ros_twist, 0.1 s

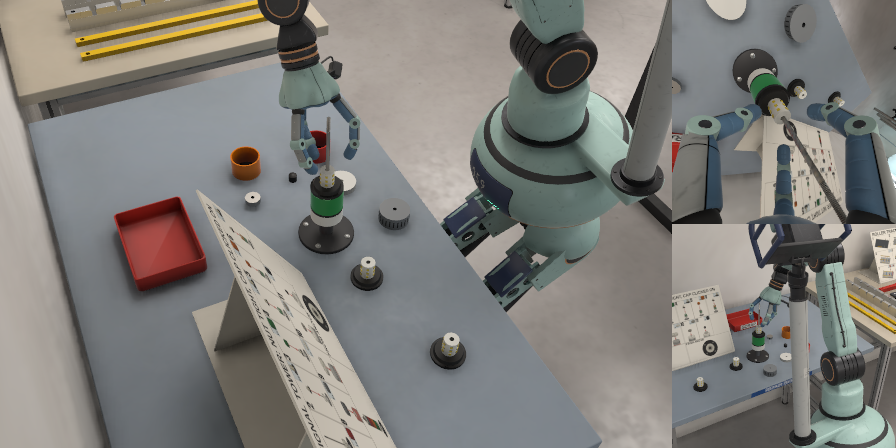R 426 45 958, -7 45 -89, -12 88 46, 60, tips 0 -38 147, 33 19 147, -34 19 147. Base. Camera 769 804 1712, -29 -61 -74, -91 41 2

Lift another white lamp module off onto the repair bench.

twist: {linear: {x: -0.001, y: 0.001, z: -0.041}, angular: {x: 0.00, y: 0.00, z: 0.00}}
gripper: {position: 0.040}
thumb: {thumb_x: 0.000, thumb_y: 0.063, thumb_z: 0.001}
index: {index_x: -0.052, index_y: -0.029, index_z: 0.001}
middle: {middle_x: 0.048, middle_y: -0.028, middle_z: 0.001}
cmd_vel: {linear: {x: 0.000, y: 0.000}, angular: {z: 0.00}}
